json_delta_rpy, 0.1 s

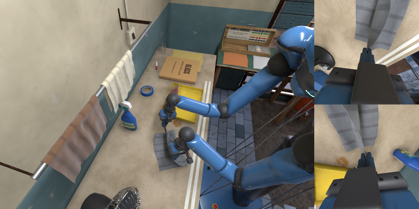R 577 -76 963, 18 9 -98, 86 47 20, 6. L 474 125 962, 18 9 -98, -86 -46 -20, 2. Base. Camera 456 525 1845, 18 -64 -75, -97 -25 -1

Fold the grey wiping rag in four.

{"right": {"position": {"x": 7.0, "y": 3.7, "z": -9.9}, "rotation": {"roll": -0.8, "pitch": 1.5, "yaw": 0.0}, "grip": 0.00}, "left": {"position": {"x": 7.4, "y": 3.8, "z": -9.8}, "rotation": {"roll": -1.2, "pitch": 2.2, "yaw": 0.0}, "grip": 0.00}}
